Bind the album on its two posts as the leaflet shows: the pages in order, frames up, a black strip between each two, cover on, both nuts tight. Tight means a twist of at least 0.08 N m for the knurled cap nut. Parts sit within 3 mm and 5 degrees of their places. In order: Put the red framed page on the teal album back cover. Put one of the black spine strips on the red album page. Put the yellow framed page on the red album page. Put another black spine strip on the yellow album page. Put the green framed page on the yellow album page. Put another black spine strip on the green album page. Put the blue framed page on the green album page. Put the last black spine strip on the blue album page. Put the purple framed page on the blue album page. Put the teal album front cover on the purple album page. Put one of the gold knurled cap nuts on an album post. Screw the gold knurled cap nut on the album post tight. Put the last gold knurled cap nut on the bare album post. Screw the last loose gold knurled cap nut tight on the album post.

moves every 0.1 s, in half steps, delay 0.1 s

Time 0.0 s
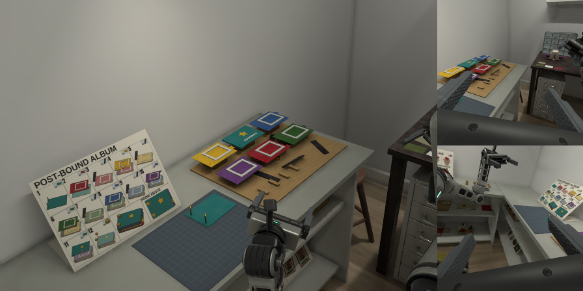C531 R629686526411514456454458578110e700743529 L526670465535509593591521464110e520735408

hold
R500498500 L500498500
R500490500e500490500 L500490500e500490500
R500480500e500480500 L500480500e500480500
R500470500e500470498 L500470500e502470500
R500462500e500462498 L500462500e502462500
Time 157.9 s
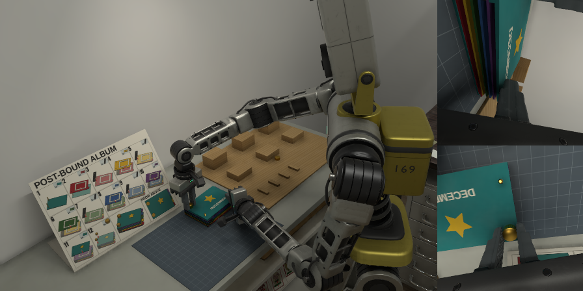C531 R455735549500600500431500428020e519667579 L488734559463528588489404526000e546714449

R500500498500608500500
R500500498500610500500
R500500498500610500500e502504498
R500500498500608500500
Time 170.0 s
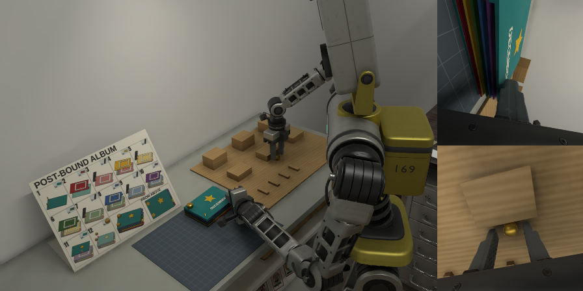C531 R538741626500600501569500572038e596643625 L488734559463528588489404526000e546714449

R500508500
hold
hold
R500500500500500500473
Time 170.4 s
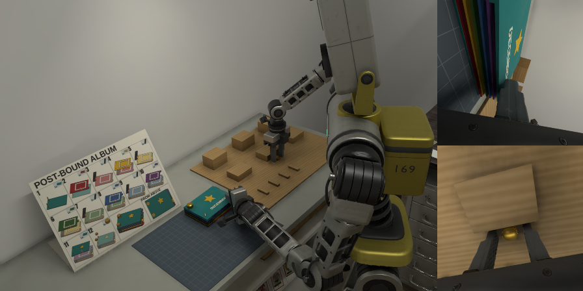C531 R538743626500600500569500572038e595644625 L488734559463528588489404526000e546714449

hold
hold
hold
R500490500
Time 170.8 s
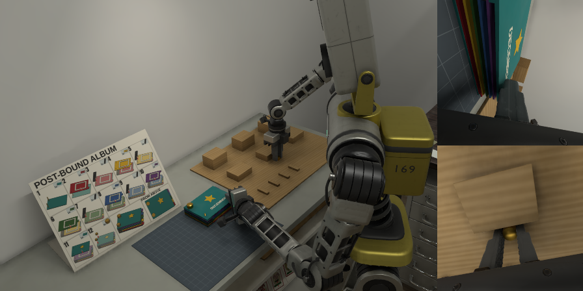C531 R538743626500600500569500572020e595644625 L488734559463528588489404526000e546714449

R498472500
R498460500
R500462500
R500474500
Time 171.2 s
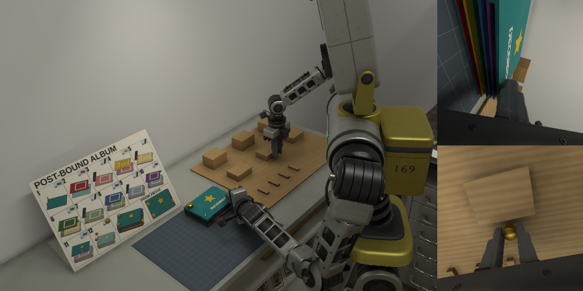C531 R538738626500600500569500572020e598642625 L488734559463528588489404526000e545714449

R500488500
hold
hold
R486498484500494500500
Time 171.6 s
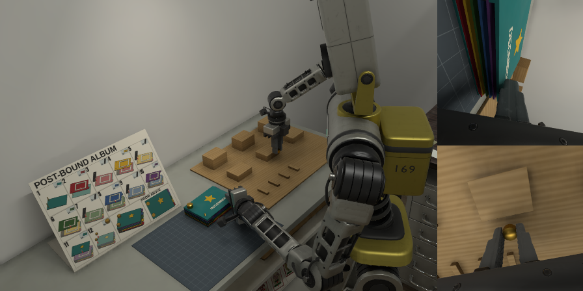C531 R538734626500600500569500572020e599641624 L488734559463528588489404526000e546714449

R472496464500486500500
R453494442502478498500
R441490425500470500500
R435488417500466500500
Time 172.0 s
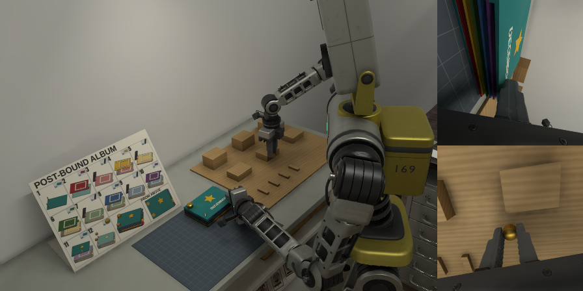C531 R530733616500600500559500581020e595644625 L488734559463528588489404526000e545714449

R435490415500466500500e428524503
R433490415500468500500e420518499
R433488415500468500500e418522493
R435490413498466500500e414526485
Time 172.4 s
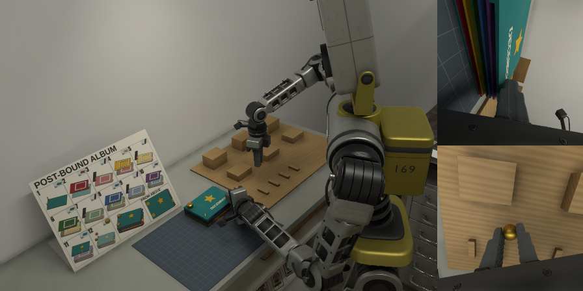C531 R516731598500600501537499593020e579649626 L488734559463528588489404526000e546714449

R435492415498466500500e410520479
R433490415500466500500
R433488415500466500500
R433488415500466502500
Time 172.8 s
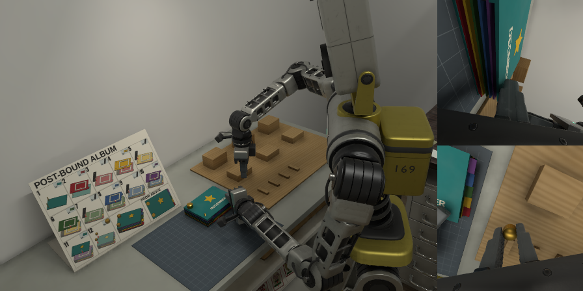C531 R502728579501600500512500599020e560654621 L488734559463528588489404526000e546714449

R433490415500466502500
R433490415500466500500
R435488413500466500500
R435488413498468502500
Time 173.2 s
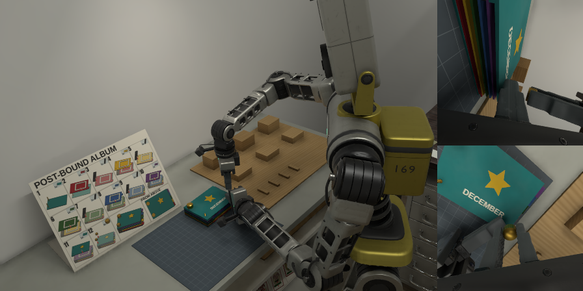C531 R489726562501600501489500599020e540657610 L488734559463528588489404526000e546714449

R433490417500468502500
R435492419500468500500
R443496425500470500500e445496425
R464508452500480502500
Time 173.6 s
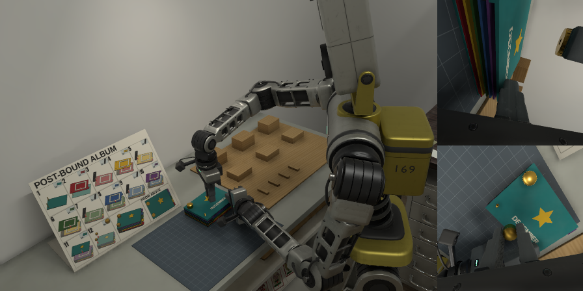C531 R473724541501600500462500592020e524658594 L488734559463528588489404526000e546714449

R482520478500492502500
R494518494498498500500
hold
hold
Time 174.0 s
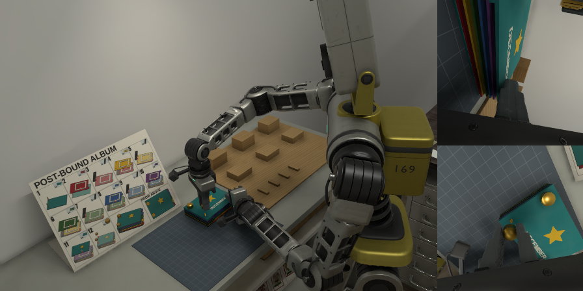C531 R469727537500600500456500590020e520659586 L488734559463528588489404526000e546714449

hold
R500516502
R498532504
R498532502
R498524500
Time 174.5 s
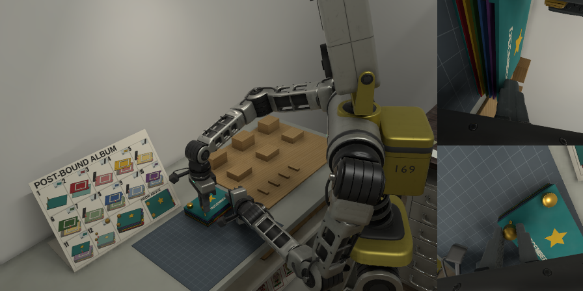C531 R469730537500600500456500590020e520660586 L488734559463528588489404526000e546714449

R500518500
R500512500
R500506502
hold
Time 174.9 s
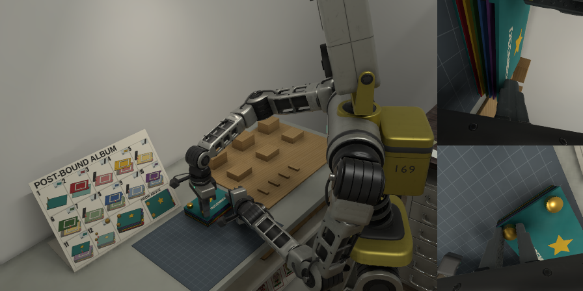C531 R469734537500600500456500590020e520662585 L488734559463528588489404526000e546714449

hold
R500504502502544500500
R500504502502590500500
R500504502500606500500e502506500
R500504502500608500500
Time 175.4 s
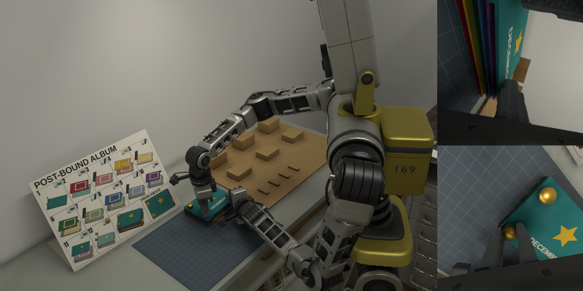C531 R469734537500600500487500599020e520664585 L488734559463528588489404526000e546714449

R500504500500608500500
R500504500500608500500
R500504500500608500500
R500504500500610500500
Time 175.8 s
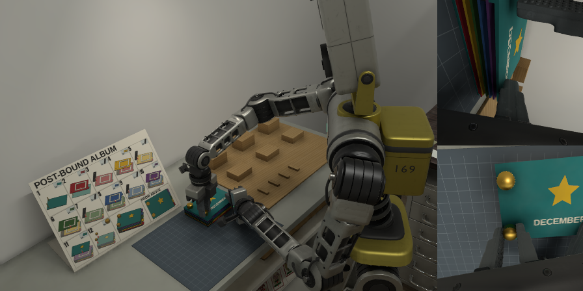C531 R469734537500600500554500584020e521665585 L488734559463528588489404526000e545714449

R500504500500610500500e502508498
R500504500500608500500
R500504500500608500500
R500504500500608500500
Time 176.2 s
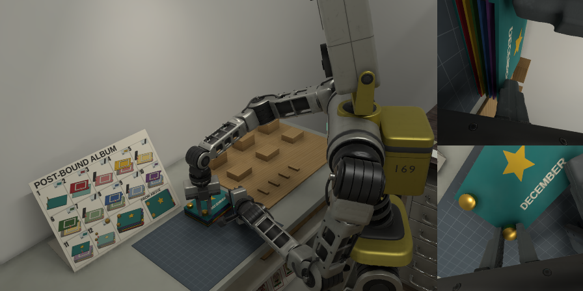C531 R469734537500600500600500509020e522668584 L488734559463528588489404526000e545714449

R500504500500608500500
R500504500500608500500e504512498
R500504500500608500500
R500504500500608500500
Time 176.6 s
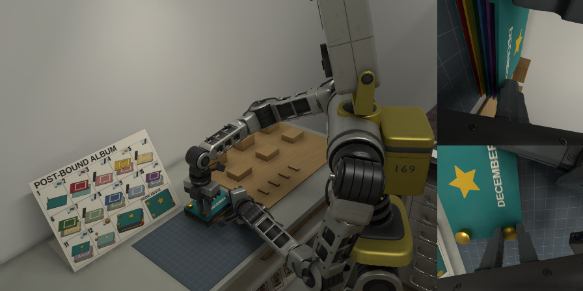C531 R469734537500600500575500434020e523671584 L488734559463528588489404526000e546714449

R500504502500610500500
R500504502500610500500
R500504502500608500500e506512496
R500504502500608500500
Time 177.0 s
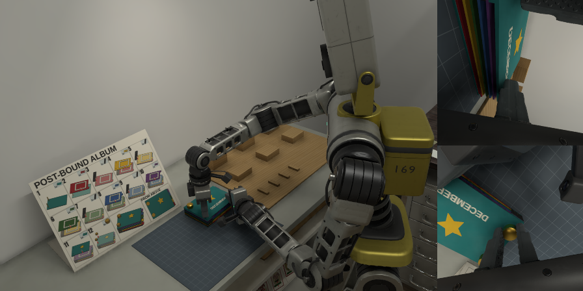C531 R469734537500600500504500400020e524675583 L488734559463528588489404526000e546714449

R500504502500608500500
R500504502500608500500
R500504502500608500500
R500504502500610500500e506516492
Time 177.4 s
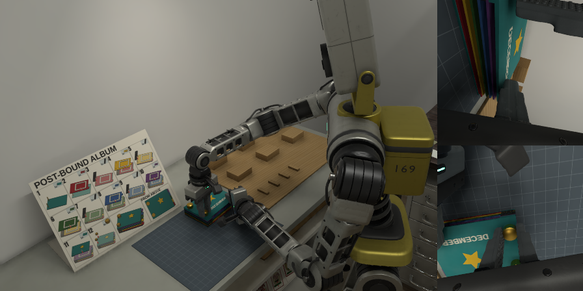C531 R469734537500600500431500428020e526678581 L488734559463528588489404526000e545714449

R500504502500610500500
R500504502500608500500
R500504502500608500500
R500504502500602500500e508518490
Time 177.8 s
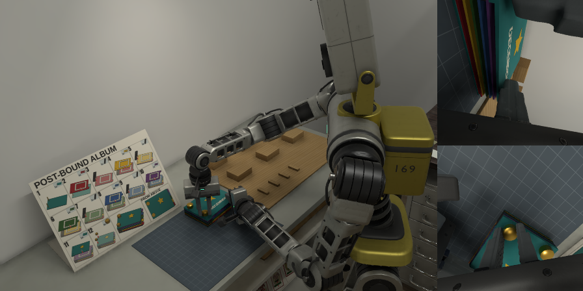C531 R469734537500600500400500500020e527682579 L488734559463528588489404526000e545714449

R500504502500564500500
R500504502500524500500
hold
hold
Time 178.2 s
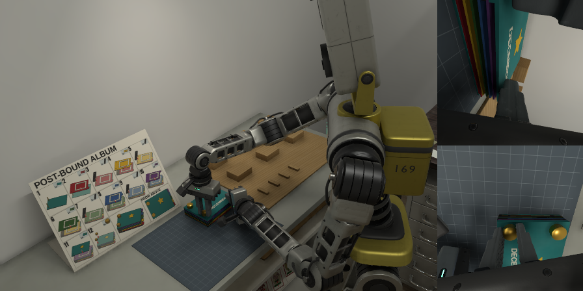C531 R469734537500600500412500547020e528684578 L488734559463528588489404526000e545714449

R500504502502500500515
R500504502502500500508
hold
hold
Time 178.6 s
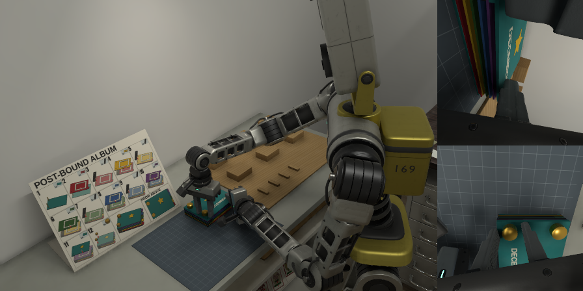C531 R469735537500600501412500547027e528684578 L488734559463528588489404526000e546714449

R500498500500492500500
R500500500500456500500
R500500500500416500500
R498500500498398498500
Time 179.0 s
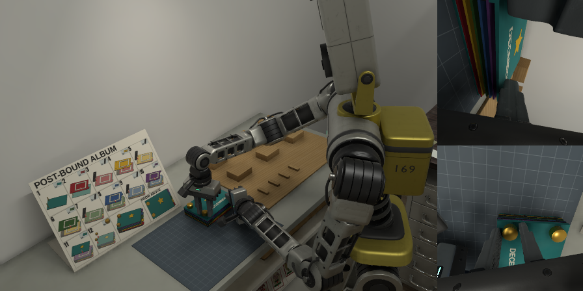C531 R469735537500600501406500534028e528684578 L488734559463528588489404526000e546714449

R498500500500394498500e490476514
R500500500500394500500
R500498500500396500500
R498500500500396500500
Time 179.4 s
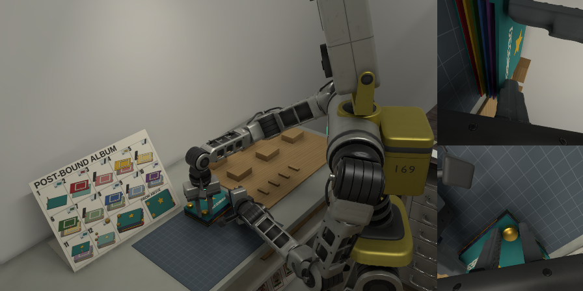C531 R469735537500600501409500458028e526679581 L488734559463528588489404526000e546714449

R500502500500394500500
R500500502500394500500
R500500500500394498500e492478508
R500500500500394498500
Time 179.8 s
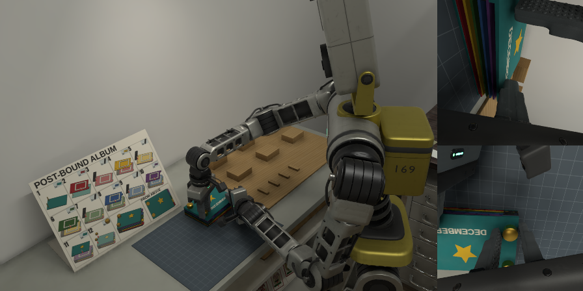C531 R469735537499600501467500406028e525676582 L488734559463528588489404526000e546714449

R498500500500394500500
R500500500500394500500
R500500498500394500500
R500500500500396498500
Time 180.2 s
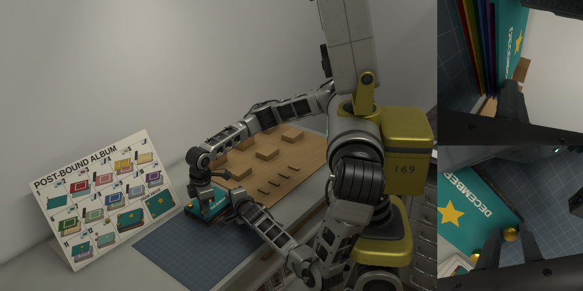C531 R469735537500600500545501410028e524673583 L488734559463528588489404526000e546714449

R500500500500396498500e494480504
R500500500500394500500
R500500502500394500500
R500500500500394500500
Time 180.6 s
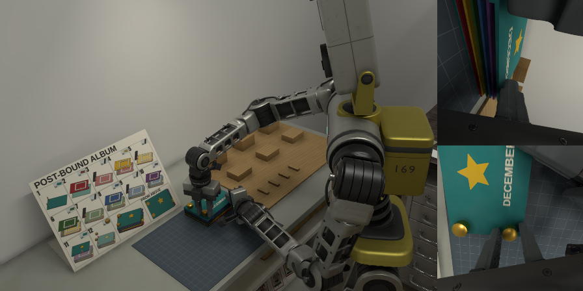C531 R469735537500600501595500469028e522669584 L488734559463528588489404526000e546714449

R500500500500394500500
R500500500500394500500
R500502500500394500500e494484502
R500500500500396500500
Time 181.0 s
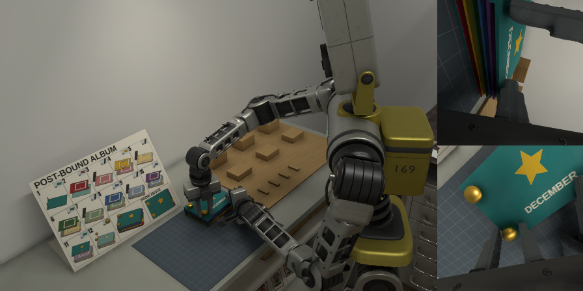C531 R469735537500600501588500547028e522667584 L488734559463528588489404526000e546714449

R500498502500396500500
R500500502500394498500
R500500500500394498500
R500500500500394500500
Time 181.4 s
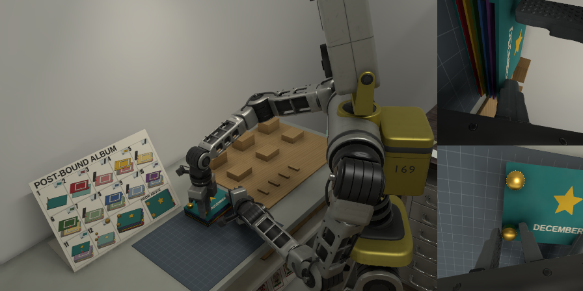C531 R469735537500600501528499596028e521664585 L488734559463528588489404526000e546714449

R500502500500402500500e496486500
R500502500500438500500
R498500500
hold
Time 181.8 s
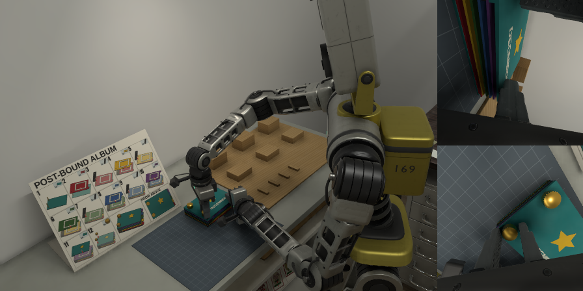C531 R469735537500600501463499593028e520662585 L488734559463528588489404526000e545714449

R500500502500500500483
R500500500
hold
hold
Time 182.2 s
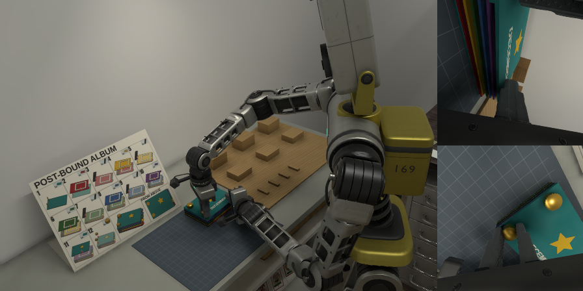C531 R469735537500600501462499592020e520662585 L488734559463528588489404526000e545714449

R500500500500508500500
R500500500500546500500
R500500500500586500500
R500500500500606500500
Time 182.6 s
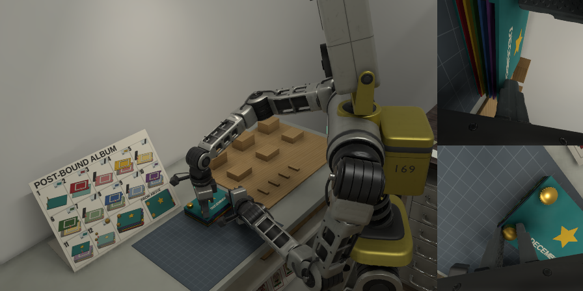C531 R469735537500600501485499599020e520663585 L488734559463528588489404526000e546714449

R500500500500610500500
R500500500500608500500e502506500
R500500500500608500500
R500500502500610500500
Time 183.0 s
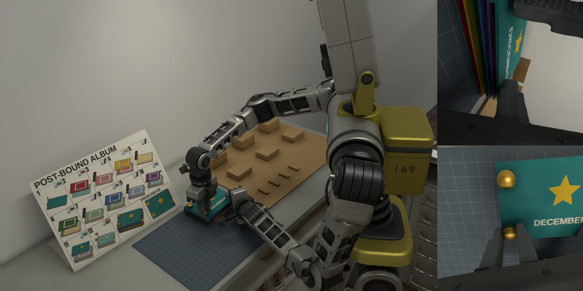C531 R469735537500600500562500579020e521665584 L488734559463528588489404526000e546714449

R500500502500610500500
R500500502500608500500
R500500502500608500500e504508500
R500500502502610500500
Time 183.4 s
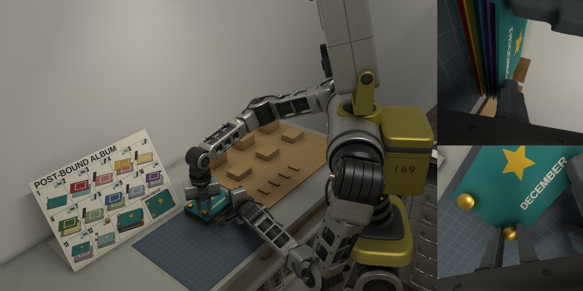C531 R469735537500600500600500508020e522668584 L488734559463528588489404526000e546714449

R500500502502610500500
R500500502500608500500
R500500502500608500500
R500500502500610500500e504510498
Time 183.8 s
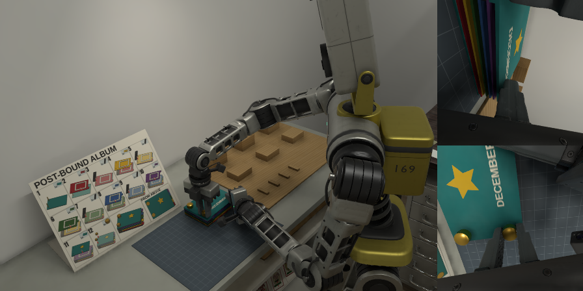C531 R468735537500600500574500433020e523671584 L488734560463528588489404526000e546714449

R502500502500610500500
R502500502500608500500
R502500500500608500500
R502500500502610500500 L500506498
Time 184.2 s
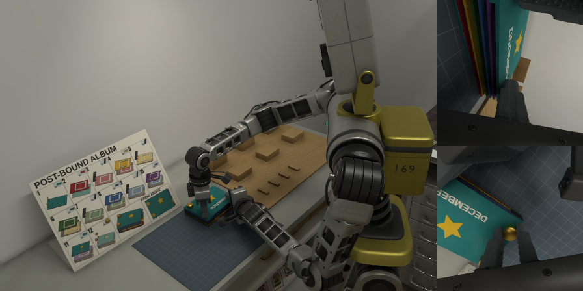C531 R468735537500600500501500400020e524674583 L488734560463528588489404526000e546714449

R502500500500610500500e504512496
R502500500500608500500
R500500500500608500500
R500500500500608500500
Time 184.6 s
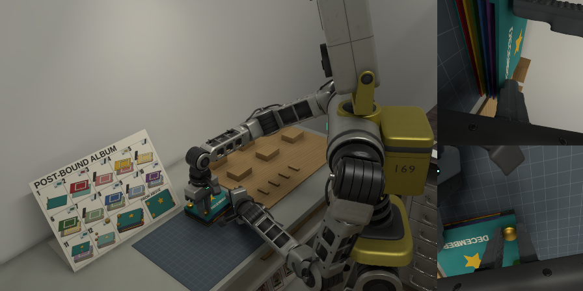C531 R469735537500600501427500432020e525677582 L488734560463528588489404526000e546714449

R500500500500608500500
R500500500500610500500e506516492
R500500500500610500500
R500500500500608500500
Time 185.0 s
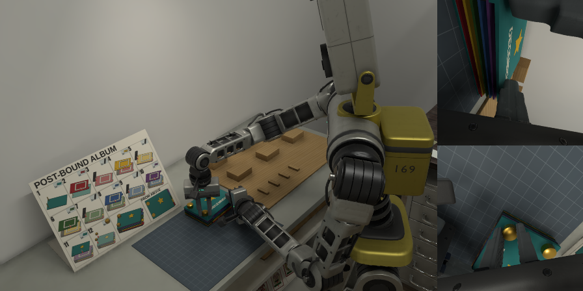C531 R469735537500600501400500507020e527681579 L488734560463528588489404526000e546714449

R500500500500600500500
R500500500500564500500
hold
hold
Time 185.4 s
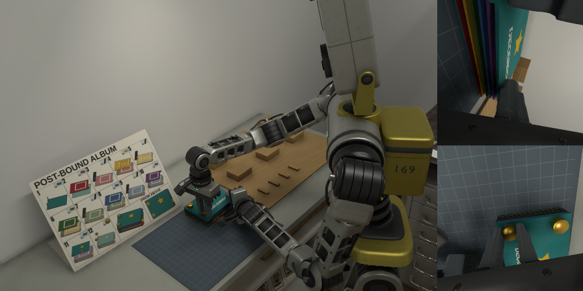C531 R469735537500600500420500560020e529685577 L488734560463528588489404526000e546714450

hold
R498500500500500500515
R498500500500500500508
hold
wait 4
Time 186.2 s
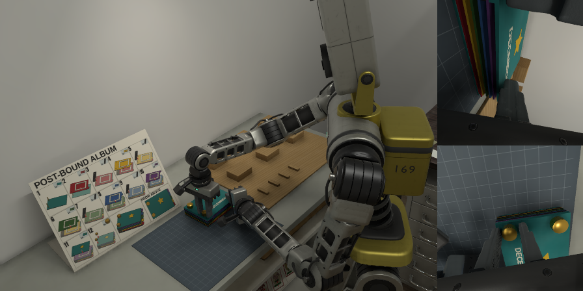C531 R469735537500600500421500561028e529685577 L488734560463528588489404526000e546714449

hold
R500500500500476500500
R500500500500432500500e494482514
R500500500500402500500
R500500500500392500500
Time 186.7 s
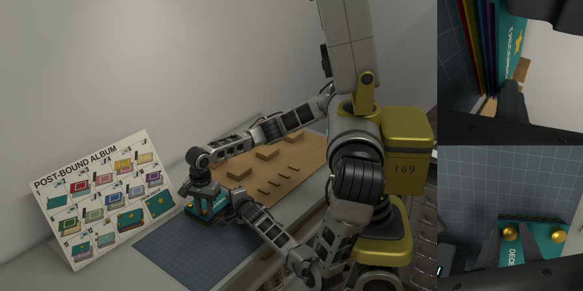C531 R469735537500600501405500532028e528684578 L488734560463528588489404526000e546714449

R500500500500392500500
R500500500500392500500
R500500500500392498500e490478510
R500500500500392498500
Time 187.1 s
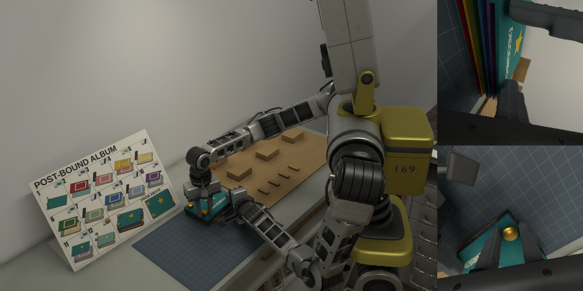C531 R469735537500600501412500453028e526680580 L488734560463528588489404526000e546714449

R498500500498392500500
R500500500498390500500
R500500500500390500500e492480506
R500500498500392500500
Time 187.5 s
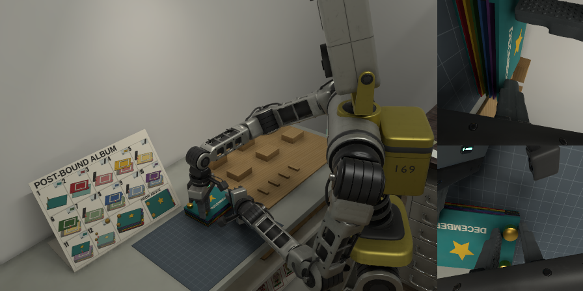C531 R469735537500600500465500406028e525676582 L488734560463528588489404526000e546714449

R500500500500392500500
R500500500500392500500
R500500500500392500500
R500502500500392498500e492482502
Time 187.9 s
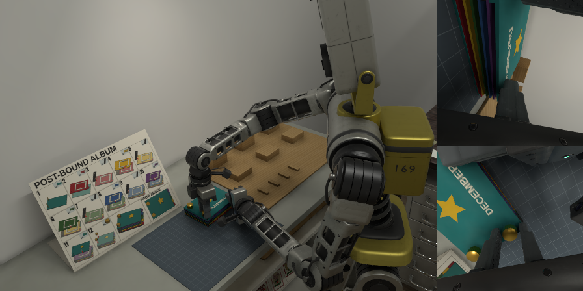C531 R469735537500600500553500415028e524672583 L488734560463528588489404526000e545714449

R498500500502392500500
R500500500500392500500
R500500500500390500500
R500500502500390500500
